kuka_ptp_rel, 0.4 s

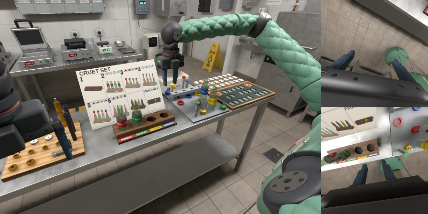R joints 120 20 -97 102 -63 87 -88, 656 103 1084, 1 0 -100, -21 -98 0, 41. L joints 36 121 -19 115 121 -97 12, 440 646 1144, 0 0 -100, 0 -100 0, 110. Torso joints 494. Base. Camera 142 589 1402, 65 -54 -54, -64 -77 0

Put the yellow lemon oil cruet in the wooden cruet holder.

R: PTP_REL {A1 1.49, A2 9.74, A3 0.06, A4 8.66, A5 0.38, A6 1.13, A7 -0.74}
L: PTP_REL {A1 0.03, A2 -0.05, A3 -0.13, A4 -0.04, A5 -0.06, A6 0.04, A7 -0.07}
